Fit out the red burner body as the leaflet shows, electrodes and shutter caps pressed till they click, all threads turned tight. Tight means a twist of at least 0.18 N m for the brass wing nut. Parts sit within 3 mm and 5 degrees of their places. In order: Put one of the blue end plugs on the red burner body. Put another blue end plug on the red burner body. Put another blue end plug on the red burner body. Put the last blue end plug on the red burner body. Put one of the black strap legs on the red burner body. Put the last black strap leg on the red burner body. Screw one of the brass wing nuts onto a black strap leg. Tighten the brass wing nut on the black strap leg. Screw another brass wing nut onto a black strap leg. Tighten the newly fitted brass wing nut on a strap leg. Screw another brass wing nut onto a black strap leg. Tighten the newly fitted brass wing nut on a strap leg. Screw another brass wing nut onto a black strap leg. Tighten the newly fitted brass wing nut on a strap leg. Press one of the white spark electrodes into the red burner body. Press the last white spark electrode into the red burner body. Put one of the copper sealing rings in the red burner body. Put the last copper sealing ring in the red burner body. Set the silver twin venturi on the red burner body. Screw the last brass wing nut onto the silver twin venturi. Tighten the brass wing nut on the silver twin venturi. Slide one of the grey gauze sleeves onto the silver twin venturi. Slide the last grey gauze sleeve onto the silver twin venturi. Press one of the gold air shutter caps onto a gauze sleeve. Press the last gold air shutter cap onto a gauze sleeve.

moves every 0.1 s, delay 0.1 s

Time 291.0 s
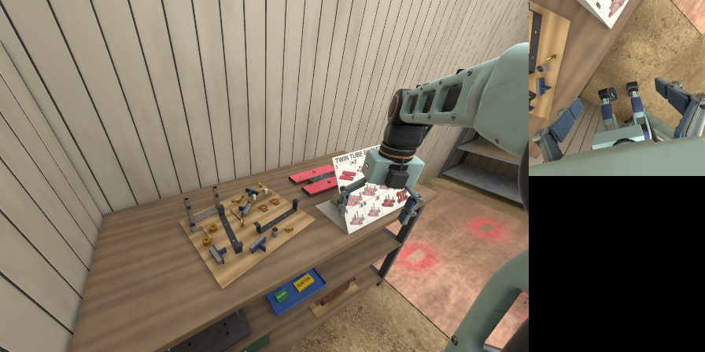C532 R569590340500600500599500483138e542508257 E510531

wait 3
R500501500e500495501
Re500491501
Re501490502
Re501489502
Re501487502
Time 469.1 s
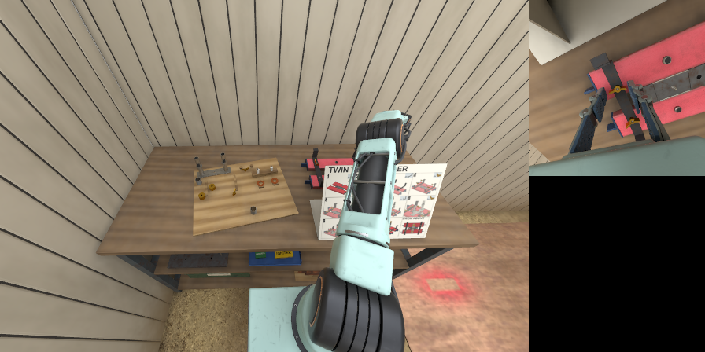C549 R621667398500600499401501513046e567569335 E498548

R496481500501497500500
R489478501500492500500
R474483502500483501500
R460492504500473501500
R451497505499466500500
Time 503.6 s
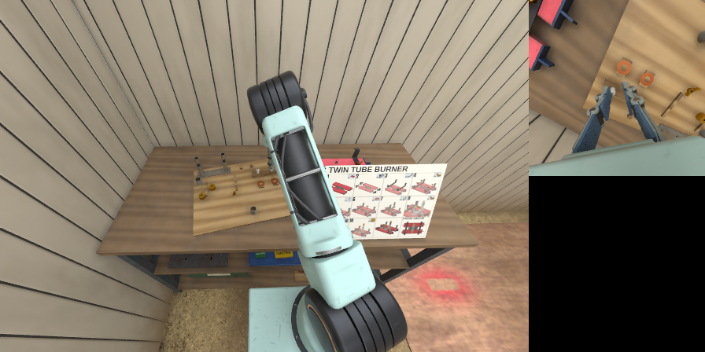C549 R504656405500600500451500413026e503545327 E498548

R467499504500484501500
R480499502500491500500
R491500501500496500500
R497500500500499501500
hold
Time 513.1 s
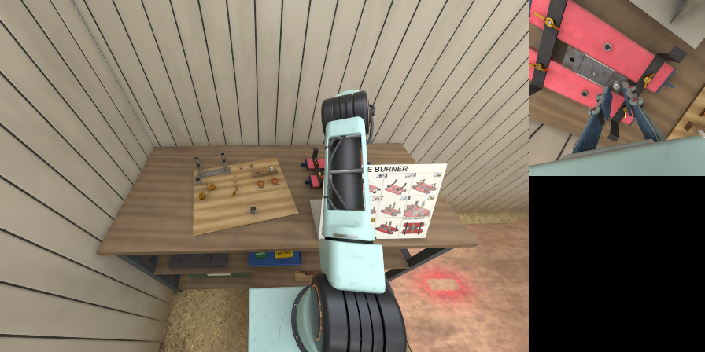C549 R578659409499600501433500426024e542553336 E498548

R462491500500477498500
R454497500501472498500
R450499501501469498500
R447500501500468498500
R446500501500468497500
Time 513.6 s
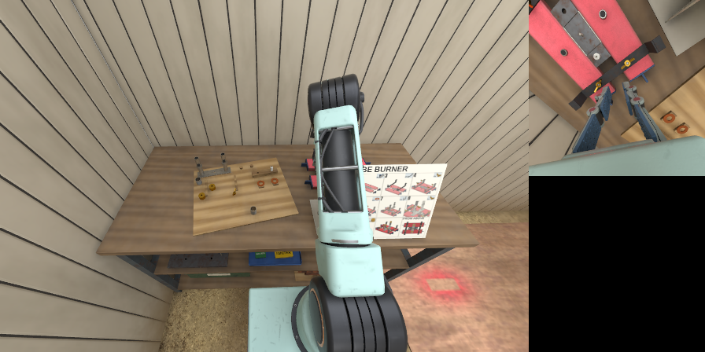C549 R558655409502600503470503405027e532545333 E498548

R446500500500468497500
R447500500500468497500
R448500501500468497500
R448500501499468497500
R451500500499470497500
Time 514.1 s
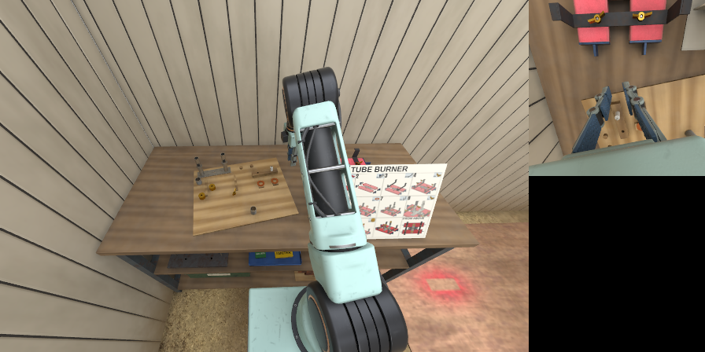C549 R525655409506600505537503407027e516542329 E498548

R458501500499475498500
R470500501500482498500
R482500501500489499500
R491500500500495500500
hold
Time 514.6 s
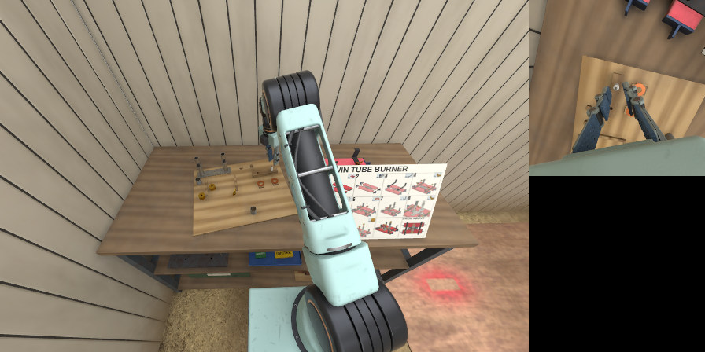C549 R508655410508599507568500426027e511543329 E498548

hold
hold
R500509500
R500517501
R500521501
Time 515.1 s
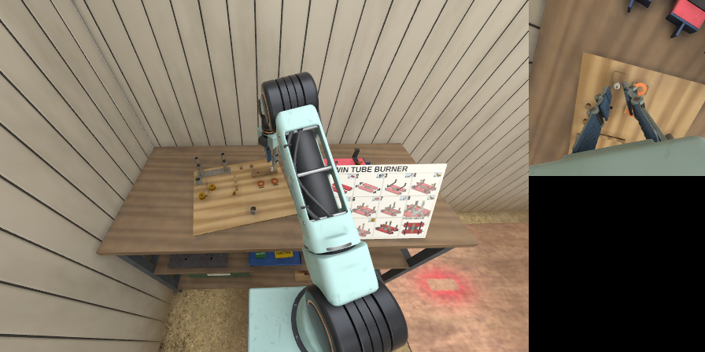C549 R508658410507599507568500427027e511543329 E498548

R500519501
R500516500
R500515500
R500511500
R500506500
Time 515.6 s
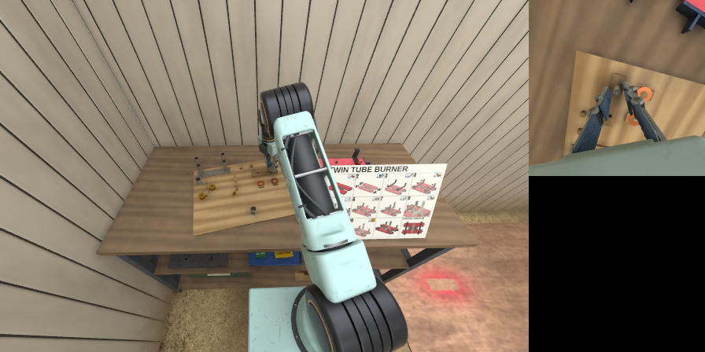C549 R508668410507599507568500427027e510549332 E498548

R500502500
hold
R500500500500500500473
hold
hold
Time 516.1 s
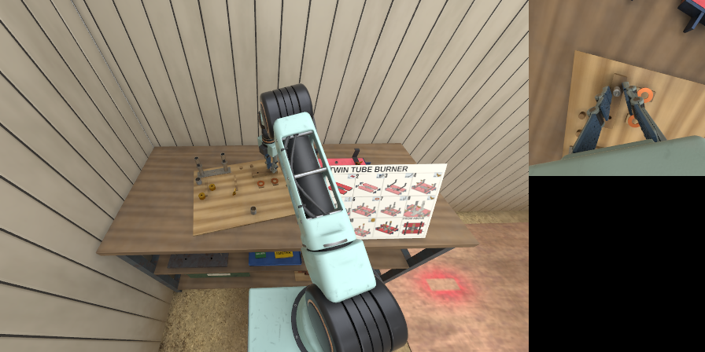C549 R508668410507599507568500426018e510550332 E498548

hold
hold
hold
hold
hold
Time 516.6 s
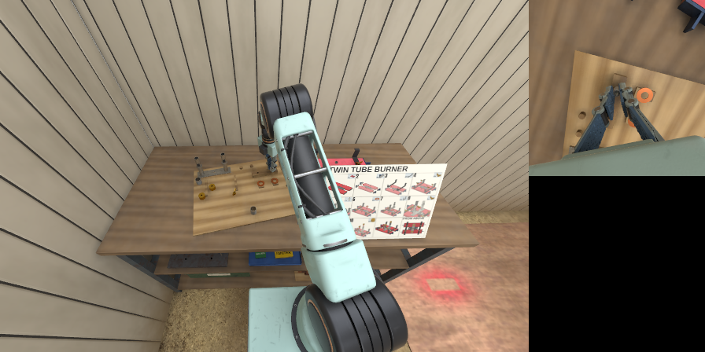C549 R508668410507599507568500426013e510550332 E498548

R500496500
R500491500
R501482500
R504476500
R514476500
R526480500499502500500
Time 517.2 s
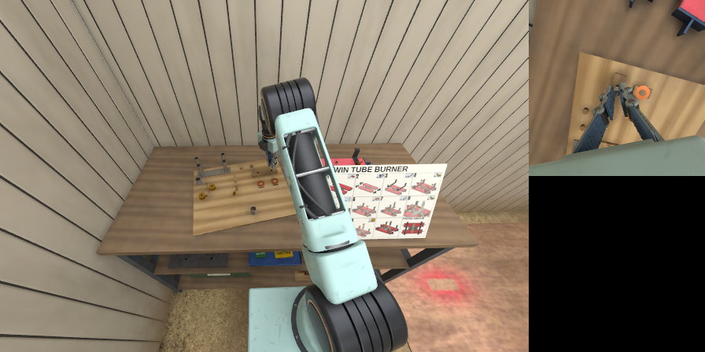C549 R509661410507599507568500427013e511546330 E498548

R539485499499503500500
R547488500500503500500
R551490500500503500500
R552490500500503500500
R552492499500503500500
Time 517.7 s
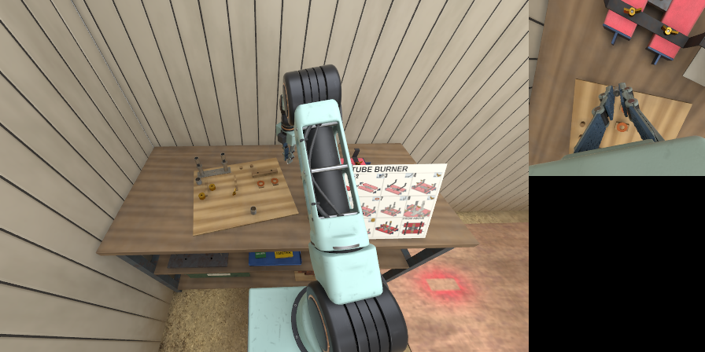C549 R530653410508599507564500423013e521540329 E498548

R552493499500503500500
R552495500500503499500
R552497500500503499500
R552501499500504500500
R552503500500504500500
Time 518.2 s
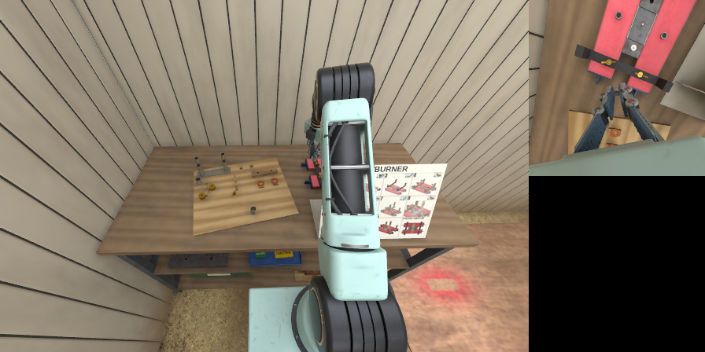C549 R562650410508599506559500419013e538540330 E498548

R552506500500503500500
R551508500500503499500
R551509499501503499500
R551509499501503500500
R548508500500503500500
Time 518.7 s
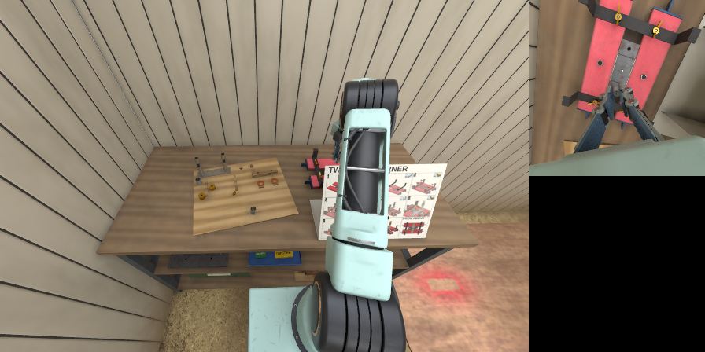C549 R587653409508600505555500416013e550547332 E498548

R542507500500503499500
R529505500
R517503500
R508501500
hold
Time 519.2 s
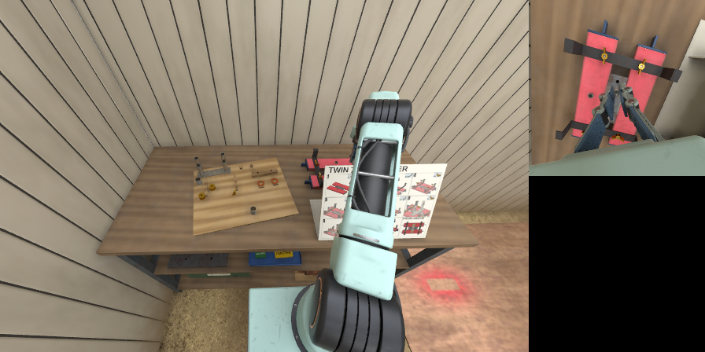C549 R607656409509599505551500414013e562557333 E498548

R500500500500501500500
hold
hold
R500504500
R500509500
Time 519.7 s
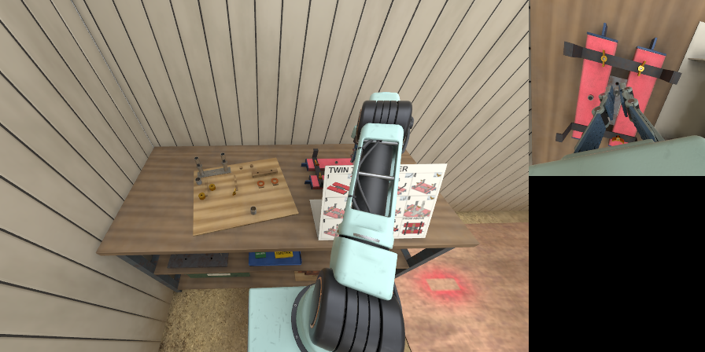C549 R607656409509599505551500414013e562557333 E498548

R500515501
R500518501
R500516501
R500512500
R500509500501500500500
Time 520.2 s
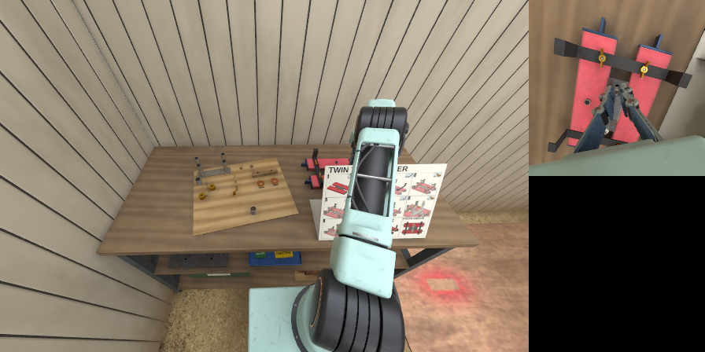C549 R607664409509600505551500414013e562561334 E498548

R500508500
hold
hold
R500500500
hold
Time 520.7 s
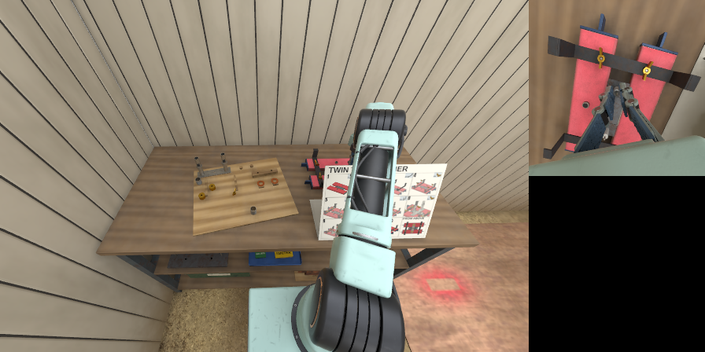C549 R607667410509599506551500414013e563562335 E498548

hold
R500501500
R500503500
R500505500
R500507500
R500508500
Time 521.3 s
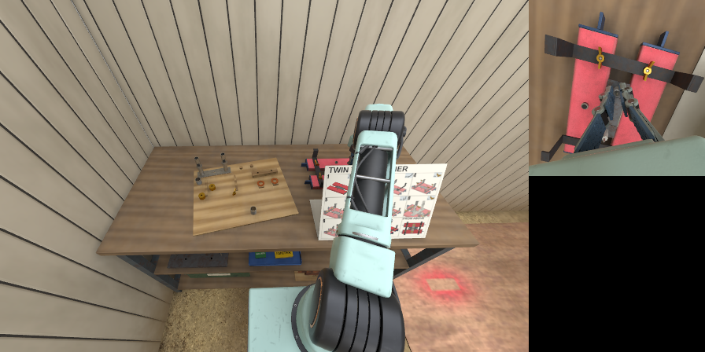C549 R607669410509599505551500414013e563563335 E498548

R500511500
R500514500
R500516500
hold
hold
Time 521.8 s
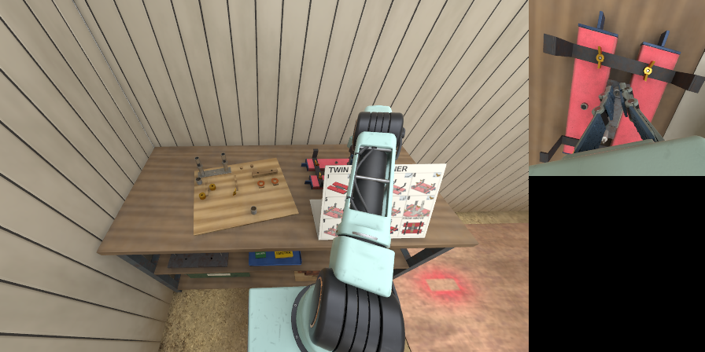C549 R608669411509599506551501414012e563564336 E498548

R500514500
R500512500
R500508500
R500503500
R500500500
R500497500
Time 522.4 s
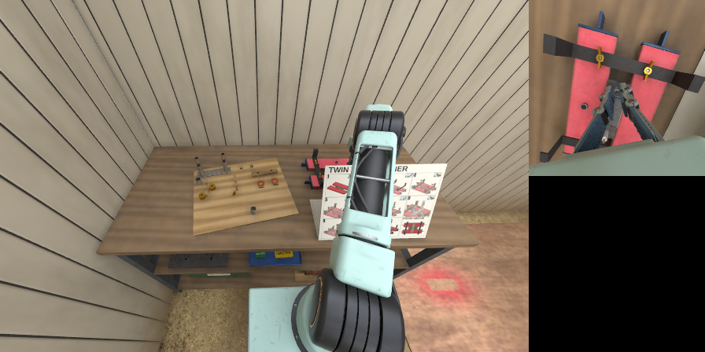C549 R607669409509599506551500414013e563563335 E498548

R500496500
hold
hold
R501497500500500500511
R501499500
hold
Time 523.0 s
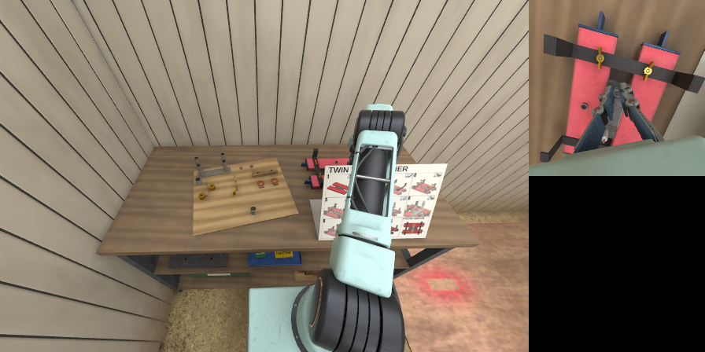C549 R608668410509599506551501414022e563563335 E498548

hold
hold
hold
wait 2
R500497500
R500492500
